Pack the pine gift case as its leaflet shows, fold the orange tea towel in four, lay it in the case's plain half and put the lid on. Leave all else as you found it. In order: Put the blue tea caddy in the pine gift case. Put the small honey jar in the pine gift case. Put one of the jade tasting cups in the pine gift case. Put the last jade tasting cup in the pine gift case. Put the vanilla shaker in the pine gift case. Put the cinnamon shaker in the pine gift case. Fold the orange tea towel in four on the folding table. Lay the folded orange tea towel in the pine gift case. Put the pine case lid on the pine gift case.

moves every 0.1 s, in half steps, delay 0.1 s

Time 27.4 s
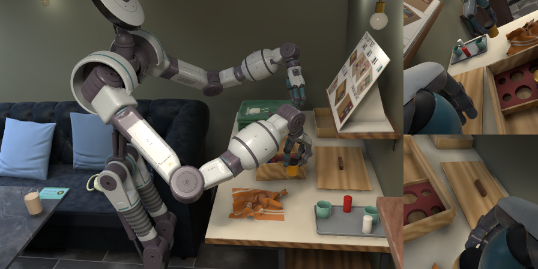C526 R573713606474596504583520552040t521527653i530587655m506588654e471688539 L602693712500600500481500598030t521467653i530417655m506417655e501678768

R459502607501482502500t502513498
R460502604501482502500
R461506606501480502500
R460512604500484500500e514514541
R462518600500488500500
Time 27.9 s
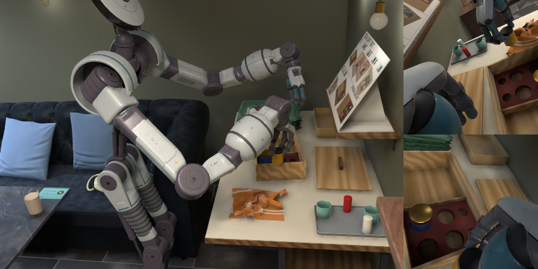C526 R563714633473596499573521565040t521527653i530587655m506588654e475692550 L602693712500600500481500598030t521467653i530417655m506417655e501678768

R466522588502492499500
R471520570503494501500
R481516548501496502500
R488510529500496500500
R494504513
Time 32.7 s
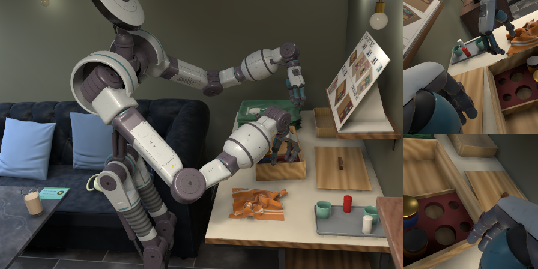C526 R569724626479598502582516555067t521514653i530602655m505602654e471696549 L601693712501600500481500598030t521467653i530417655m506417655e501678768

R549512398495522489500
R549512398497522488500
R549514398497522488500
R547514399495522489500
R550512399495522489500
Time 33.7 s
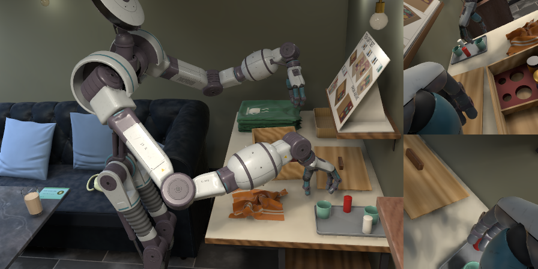C526 R596731573498600501598502519068t521514653i530602655m505602654e464692536 L602693712501600500481500598030t521467653i530417655m506417655e501678768

R516502469498508494500
R506502487
hold
hold
hold
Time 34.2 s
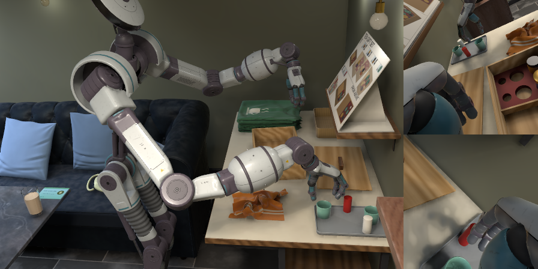C526 R598731569500600500599500515068t521514653i530602655m505602654e463692535 L601693712501600500481500598030t521467653i530417655m506417655e501678768

R501508502
R500516500
R498530501
R497536499
R496542500e494508502
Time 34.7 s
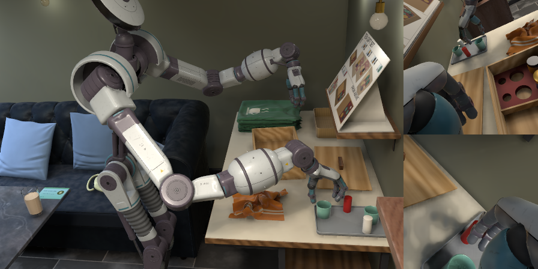C526 R597736569500600500599500515068t521514653i530602655m505602654e463693536 L601693712501600500481500598030t521467653i530417655m506417655e501678768

R497540499
R497534499
R498524501
hold
hold
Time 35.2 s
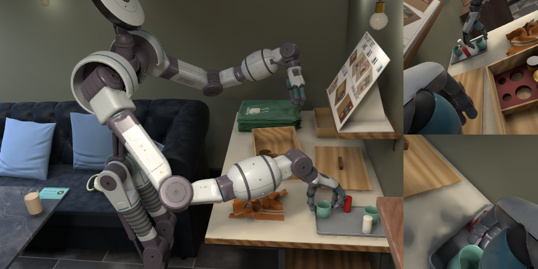C526 R597744569500600500599500515068t521514653i530602655m505602654e461695537 L602693712501600500481500598030t521467653i530417655m506417655e501678768

hold
Rt500505500i500497500m501497500
Rt500508500i500494500m501493500
Rt500511500i500490500m500490500
Rt500510500i500489500m500489500
Rt500501500i500498500m500499500
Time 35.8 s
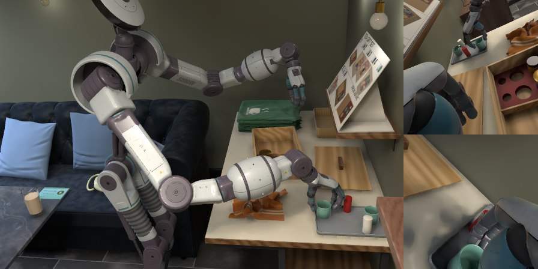C526 R597744569500600500599500515051t521523653i530595655m506594654e461695537 L602693712501600500481500598030t521467653i530417655m506417655e501678768

Rt500505499i500497499m500499499
Rt501511498i500495499m500498499
Rt501513498i499493499m500496499
R500494500t501514498i499491499m500494499
R500484500i499490498
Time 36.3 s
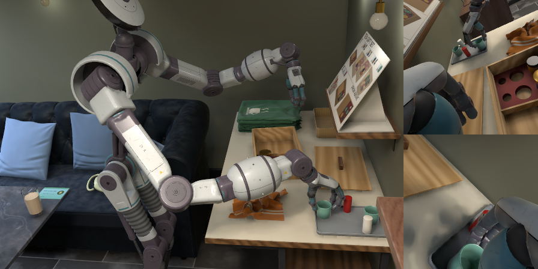C526 R597744569500600500599500515047t521525653i530593655m506593654e461695537 L602693712500600500481500598030t521467653i530417655m506417655e501678768

R500466500m500494499
R500444500
R500422500
R498410501
R496410512
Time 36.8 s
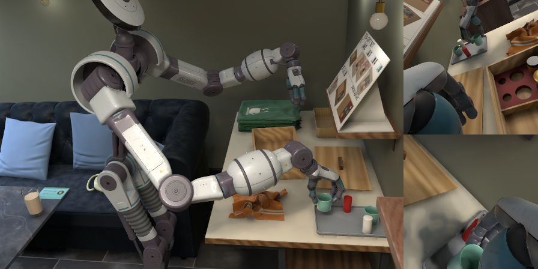C526 R597731569501600500599499515047t521525653i530592654m505592654e463691534 L602693712501600500481500598030t521467653i530417655m506417655e501678768

R492418531501496502500
R484438557499490503500
R477464586498486501500
R470490605500482500500
R468500610501482502500
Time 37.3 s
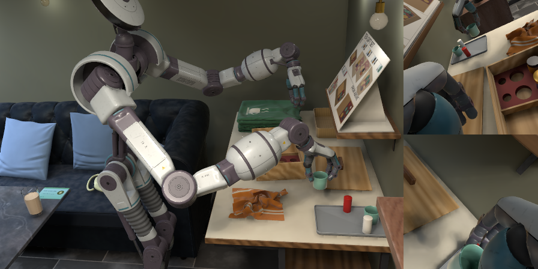C526 R594715580500600499598500521047t521525653i530592654m505592654e466689534 L602693712500600500481500598030t521467653i530417655m506417655e501678768

R470498609501482502500e513510527
R470498609501482502500e516508528
R470500609500482500500
R468502610500482500500
R468502610501480502500
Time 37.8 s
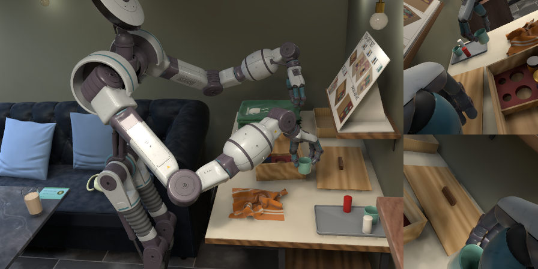C526 R586715608500600499593500536047t521525653i530592654m505592654e468693542 L601693712500600500481500598030t521467653i530417655m506417655e501678768

R469502608501478502500
R470510609501480502500t500514497i500492499m501495499
R471516606500486500500
R471522599500490500500
R474522585502492499500
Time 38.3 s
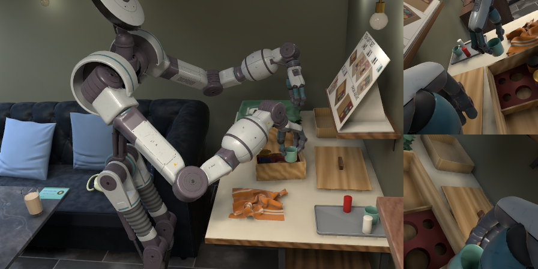C526 R578717637500600499586500551047t521525653i530592655m506592654e473697553 L602693712500600500481500598030t521467653i530417655m506417655e501678768

R482518564503494501500
R488514541501496502500
R495508522500498500500
R498504508
hold
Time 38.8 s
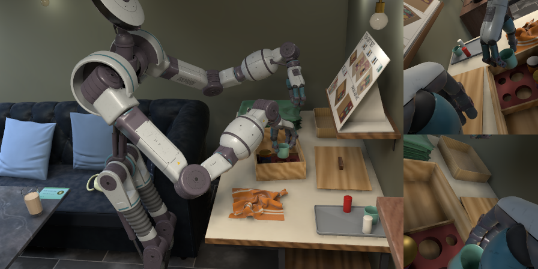C526 R573721652500600500583500555047t521525653i530592655m506592654e474700561 L602693712501600500481500598030t521467653i530417655m506417655e501678768

hold
R499508498
R499518498501500497500
R496536498
R496548498500498496500
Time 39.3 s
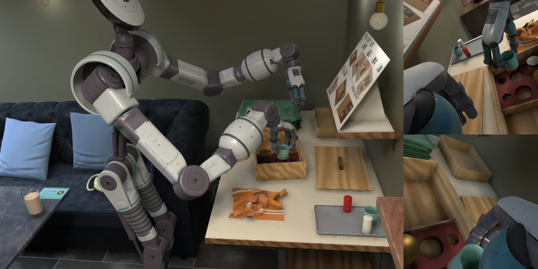C526 R573724652501600500583499555047t521525653i530592655m506592654e473701561 L602693712500600500481500598030t521467653i530417655m506417655e501678768

R496552498500498496500
R497550499500500496500
R497538499
R498528501
R500522500
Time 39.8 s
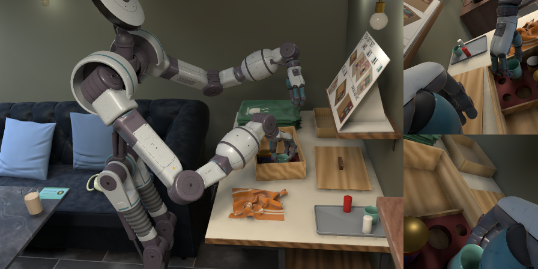C526 R572735651503600500583497556047t521525653i530592655m506592654e468705561 L602693712501600500481500598030t521467653i530417655m506417655e501678768

R500522500
R500522500
R500522500
R500520500
R500516500
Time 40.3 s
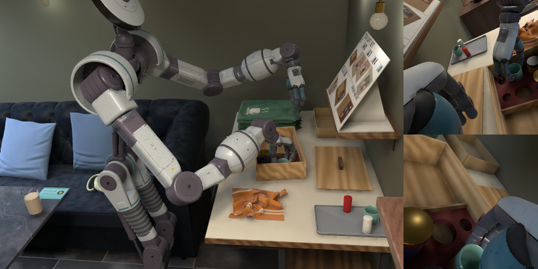C526 R572742651504600500583497556047t521525653i530592655m506592654e465707562 L602693712501600500481500598030t521467653i530417655m506417655e501678768

R500510500
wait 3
Rt501507499i500496499m500497499
Rt501500500i500499500m500499500
Rt500499500i500501500m500501500
Rt500499500
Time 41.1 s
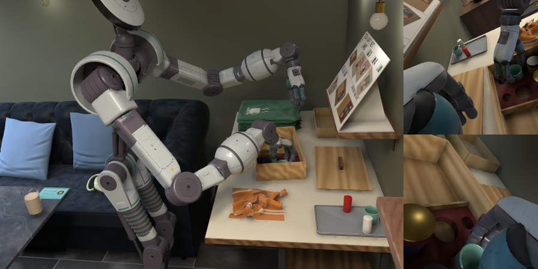C526 R572743651504600500583497556048t521524653i530593655m506593654e465707562 L601693712500600500481500598030t521467653i530417655m506417655e501678768

Rt500499500i500501500m500501500
Rt500499500i500501500m500501500
Rt500496500i500504500m500504500
Rt500497500
Ri500502500m500502500
hold
R500494500m500499500
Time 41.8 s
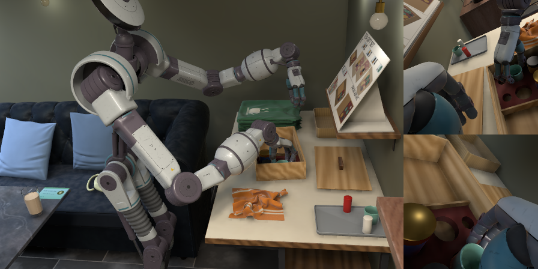C526 R572743651504600500583497556057t521520653i530597655m506598655e465707562 L601693712501600500481500598030t521467653i530417655m506417655e501678768

R500484500t501499500
R500466500
R500446500e518482491
R503432493t500496500i500503500m500503500e524476485
R511428481499500498500t500494500i500505500m500506500
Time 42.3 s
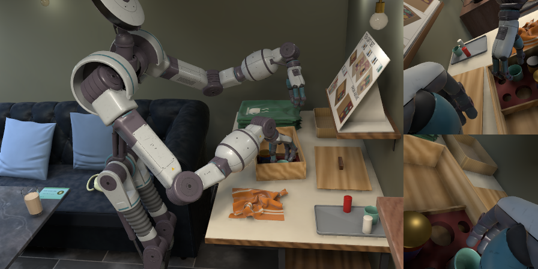C526 R572737651504600500583497556057t521520653i530597655m506597655e467705561 L602693712501600500481500598030t521467653i530417655m506417655e501678768

R522446457497502499500m500505500
R539472428493502497500
R547496406491502496500
R550504399491504496500
R550502399491504496500
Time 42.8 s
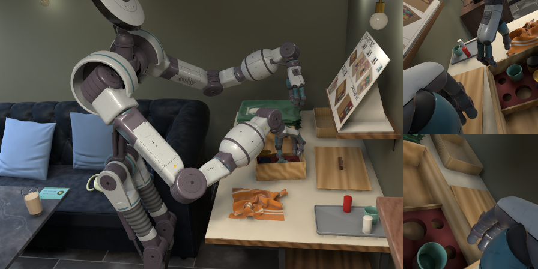C526 R579726638506600495584498555067t521514653i530602655m506602655e471699554 L601693712501600500481500598030t521467653i530417655m506417655e501678768

R551504401490502495500
R551504401490502495500
R549502402491504494500
R550504399492504495500
R551504401491502496500
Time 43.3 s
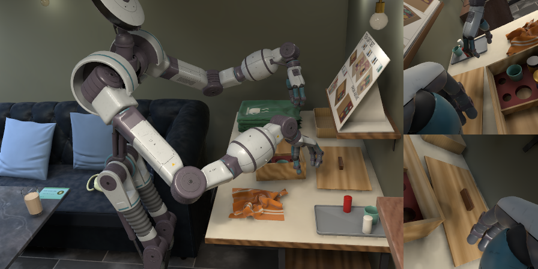C526 R594727609510599486585499552067t521514653i530602655m506602655e472691543 L602693712501600500481500598030t521467653i530417655m506417655e501678768

R551502401490502495500
R549504402491504494500
R548506401491504494500
R549502402490504495500
R552504403490504495500
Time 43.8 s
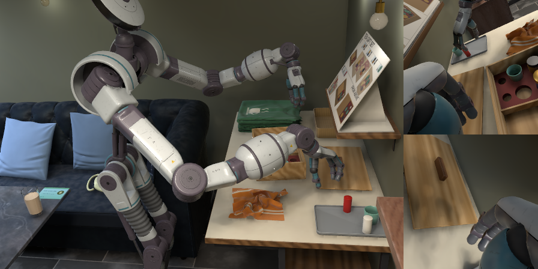C526 R606728585513597479586500550068t521514653i530602655m506602655e474686539 L601693712501600500481500598030t521467653i530417655m506417655e501678768

R557504407488504493500e522468493
R566508413488502493500
R578506424
R582510443
R578510462
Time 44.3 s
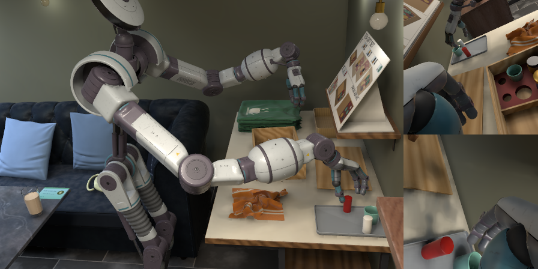C526 R624730560516594471588500548068t521514653i530602655m506602655e485675543 L601693712501600500481500598030t521467653i530417655m506417655e501678768

R563508479
R543504489
R524502497
hold
hold
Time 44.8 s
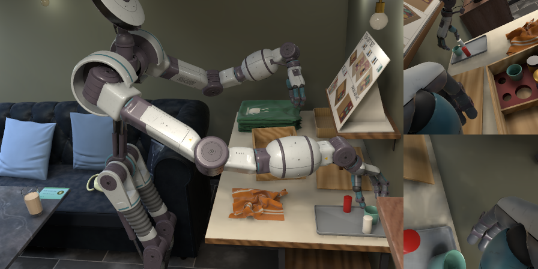C526 R636731555516594470588500548068t521514653i530602655m506602655e494669551 L602693712500600500481500598030t521467653i530417655m506417655e501678768

hold
hold
hold
R501508502
R500516500
R500530500
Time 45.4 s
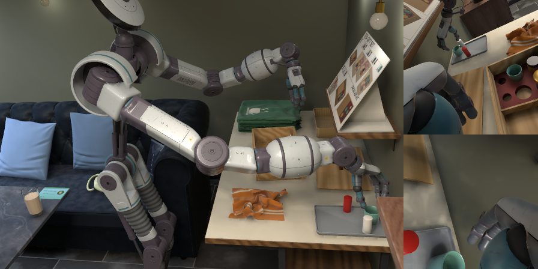C526 R637732555517594470588500548068t521514653i530602655m506602655e494669552 L602693712501600500481500598030t521467653i530417655m506417655e501678768

R500538500
R501542502
R500542500
R500532500
R500522500
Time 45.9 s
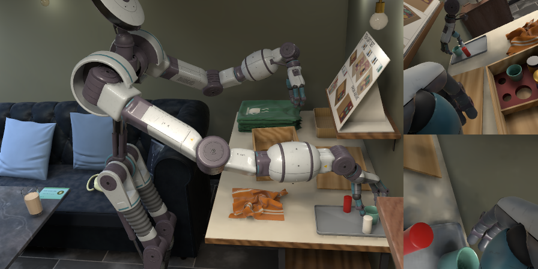C526 R637741555516594470588500548068t521514653i530602655m506602655e495671556 L602693712501600500481500598030t521467653i530417655m506417655e501678768

R501510497
hold
hold
R500500500t500504500i500498500m500498500
Rt500507500i500495500m500495500
Rt500510500i500491500m500491500
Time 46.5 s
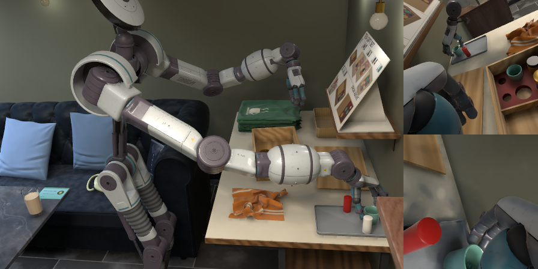C526 R637744555516594470588500548067t521514653i530602655m506602655e496671557 L601693712501600500481500598030t521467653i530417655m506417655e501678768

Rt500511500i500490500m500489500
Rt500501500i500499500m500499500
Rt500504500i499498500m500500499
Rt501509499i499495499m500499499
Rt501514498i500491498m500495499
R500498500
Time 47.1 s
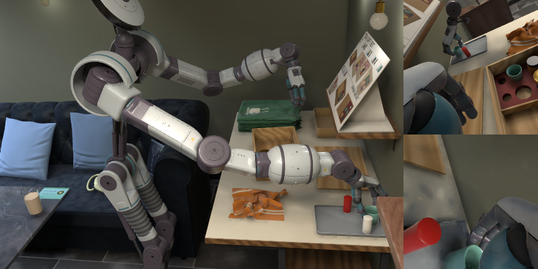C526 R637744555516594470588500548049t521524653i530593655m506594654e496671557 L601693712501600500481500598030t521467653i530417655m506417655e501678768

R500490500t501513498i500490499m500494499
R496480500500502500500
R479470504500504500500
R456466509500510500500
R426470514500514500500
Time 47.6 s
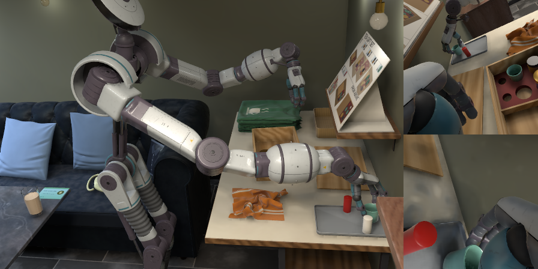C526 R634740556516594470589500546047t522525653i530592655m505592654e490675550 L602693712500600500481500598030t521467653i530417655m506417655e501678768

R408472519500518500500e418546424
R400464519500522500500e421536432
R406450520501524502500e432526446
R416436528501522502500e449516461
R425438538501522502500e465514475
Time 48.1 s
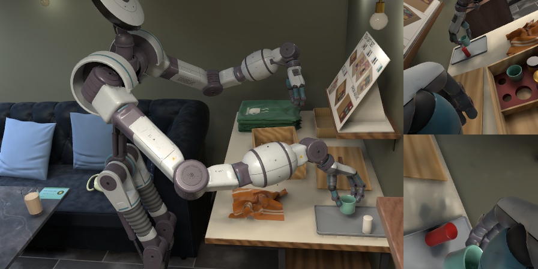C526 R613730560512594467595499532047t522525653i530592655m505592654e474683536 L602692712501600500481500598030t521467653i530417655m506417655e501678768

R439448558501524502500
R452464578499524503500
R468482599499524503500
R477492609499524503500
R482500613499524503500
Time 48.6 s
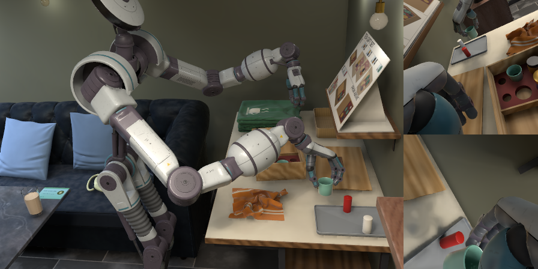C526 R598719576505594466599499512047t522525653i530592655m505592654e470688537 L601693712501600500481500598030t521467653i530417655m506417655e501678768

R483500615498522501500
R483500615498522501500e537516581
R482500613498522501500e538512582
R482500613498522501500t500514497m501496499e536510586
R482502613500520500500e532510591
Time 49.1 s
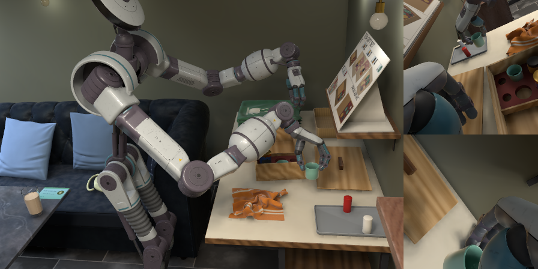C526 R593719604497594466600500492047t522525653i530592655m505592654e479693557 L602693712501600500481500598030t521467653i530417655m506417655e501678768

R484500612500520500500e531508594
R483498611498522501500e531504597
R481500612498522501500e529502600
R481498612500522500500e524496601
R481500607500524500500e522490598
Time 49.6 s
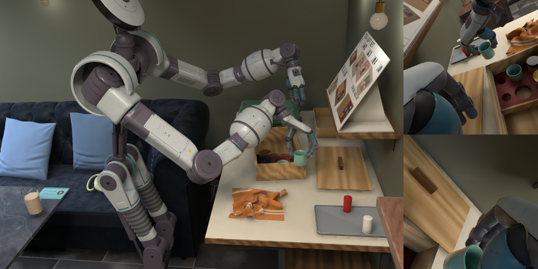C526 R587719633490594467596500473047t521525653i530592655m506593654e486695581 L601693712500600500481500598030t521467653i530417655m506417655e501678768

R477502602498524501500e532472579
R474506600498520501500e541458557
R470506598499516498500e544450543
R467508585500514500500e536456538
R470506572502512499500e520470542
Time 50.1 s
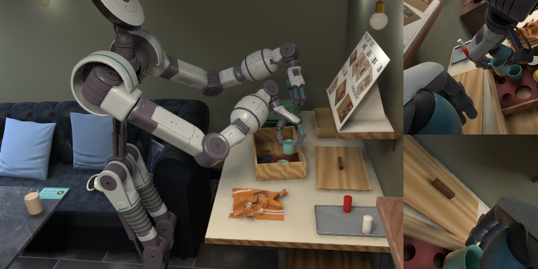C526 R581720660485594469589500455047t521525653i530592655m506593654e495688600 L602693712500600500481500598030t521467653i530417655m506417655e501678768

R479502556e534448516
R484502531501506502500e556414483
R495502503e548426474
Re519468485
hold
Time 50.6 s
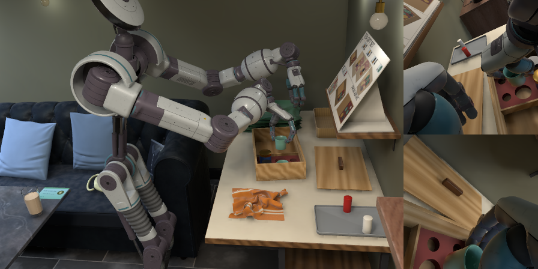C526 R575721672483594470586499449047t521525653i530592655m506593654e505673602 L601693713500600500481500598030t521467653i530417655m506417655e501678768

hold
hold
hold
R500508500502500499500e502498496
R499518498504500500500e504496491
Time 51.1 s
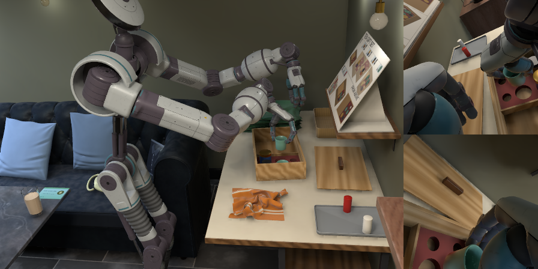C526 R575721672482594471586500448047t521525653i530592655m506593654e505672601 L601693712501600500481500598030t521467653i530417655m506417655e501678768

R500534496506500498500e502496485
R500548496507500500500e503494482
R498554497509500499500e502494480
R498552497509500499500e504494481
R501538497506500498500e503492486
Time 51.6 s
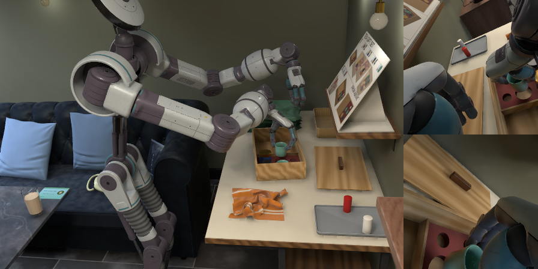C526 R575731671482595475586502448047t521525653i530592655m506593654e506671598 L601693712500600500481500598030t521467653i530417655m506417655e501678768

R499528498e503494493
R500520500e502498499
R500522500e498506501
R500524500e495510503
R500522500t501513498e495508503
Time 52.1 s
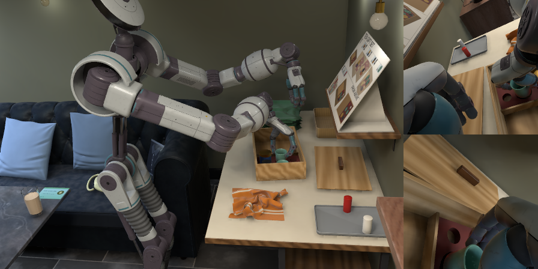C526 R575739671483596478586503448047t521525653i530592655m506593654e506670596 L601693712500600500481500598030t521467653i530417655m506417655e501678768

R500518500
R500518500
hold
hold
hold
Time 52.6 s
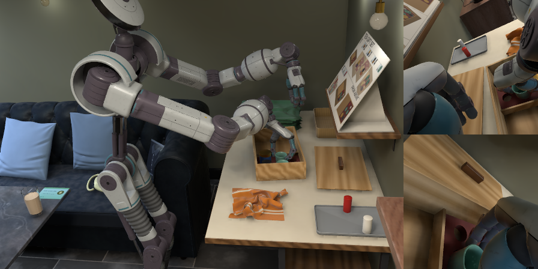C526 R575743672483596478586503448047t521525653i530592655m506592654e505672597 L601693712501600500481500598030t521467653i530417655m506417655e501678768

hold
Rt501510499i500494499m500497500
Rt500503500i500498500m500499500
Rt500499500i500501500m500501500
hold
Ri500501500m500502500
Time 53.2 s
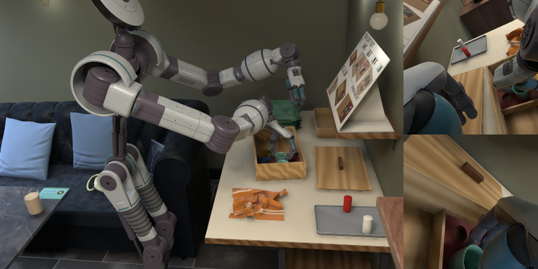C526 R575743672483596478586503449049t521523653i530592655m506592654e505672597 L601693712500600500481500598030t521467653i530417655m506417655e501678768

R499502498t500500499i500501500
Rt500498500i500503500m500503500
Rt500497500i500504500
Rt500497500
Ri500502500
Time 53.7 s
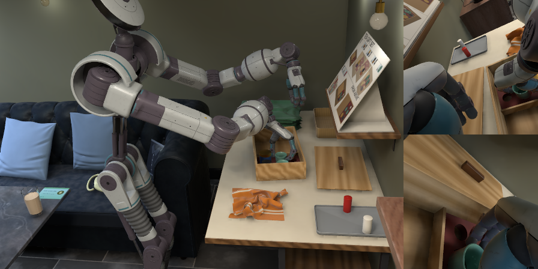C526 R575744671483596478586503448056t521520653i530596655m506596654e505672597 L601693712501600500481500598030t521467653i530417655m506417655e501678768

R500498500
R500490500
R500476500t500500501
R500454500m500501501
R502436499e520456487
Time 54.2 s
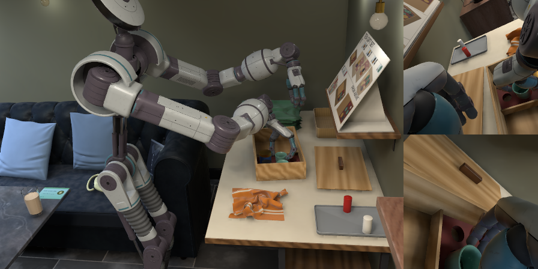C526 R575740671483596478586503449058t521518653i530597655m506596654e505671596 L602693712501600500481500598030t521467653i530417655m506417655e501678768

R503422493m500501500e529436479
R505422482t500502500i499498500m500498500e525440472
R509446459498492504500t500505500i499495500m500495500e513460454
R519468433496484505500i500495500e504472436
R527488409494480506500t500505500i500494500m500495500e498476418
